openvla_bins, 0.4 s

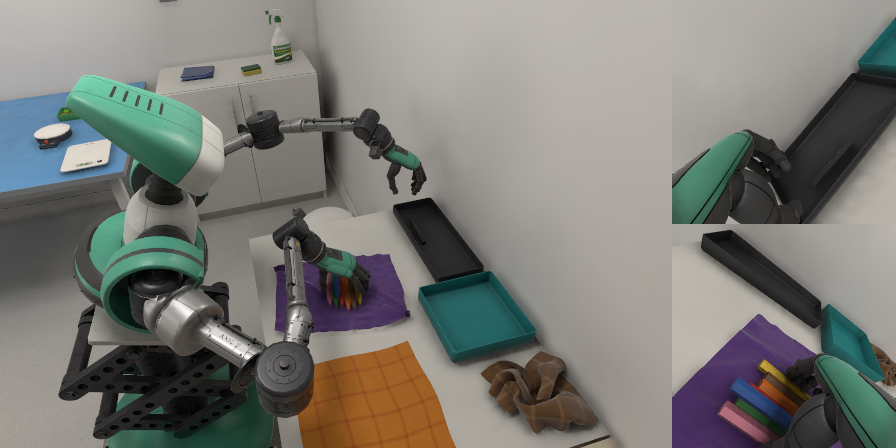R 15 151 1067, 5 78 62, 99 -11 5, 79, tips 16 2 125, 21 96 126, 4 96 125, -13 96 121, -27 92 108. L 192 -95 1193, 6 78 63, -100 2 6, 36, tips 15 -21 124, 21 -72 125, 4 -72 125, -13 -73 122, -28 -75 110. Base. Camera 802, -5 -78 -63

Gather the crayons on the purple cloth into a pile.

128 128 128 128 128 128 255 127 100 126 128 145 126 128 140 128 128 139 128 127 136 124 128 128 128 128 128 128 95 128 128 128 128 128 128 128 128 128 128 128 128 128 128 128 128 128 128
